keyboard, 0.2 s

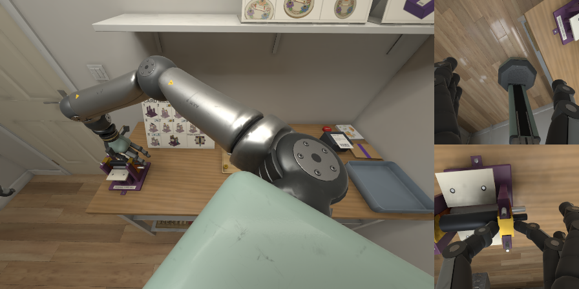R -403 548 397, 3 100 1, 100 -3 -1, 19, tips 0 -20 145, 23 77 145, 0 17 146, -23 77 146. L -547 331 84, 0 100 0, 59 0 81, 126, tips 0 76 145, 23 -74 147, 0 -74 147, -23 -74 147. Base. Head -54 48. Camera 703, 0 75 67, 100 0 0

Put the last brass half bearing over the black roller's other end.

R> d1 r18 z7 thumb 0 -6 0 index 0 6 -3 middle 0 7 0 ring 0 6 -3
